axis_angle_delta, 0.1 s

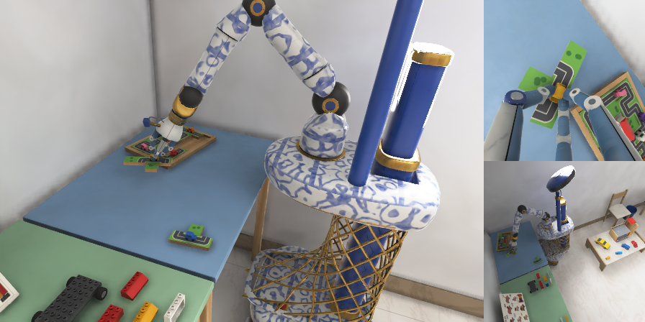R 598 132 844, 46 17 -87, 33 -94 0, 7, tips 0 -24 146, 5 1 147, -5 1 147. Base. Camera 38 1006 1436, 23 -83 -51, -95 -31 7

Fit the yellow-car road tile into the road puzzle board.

position: 1.2 -6.6 -0.1; rotation: 0.03 -0.01 1.00 15.3; gripper: 1.9; thumb: 0.0 1.8 -0.8; index: -2.5 -1.3 -1.9; middle: 2.4 -1.2 -1.8
base: 0.0 0.0 0.0
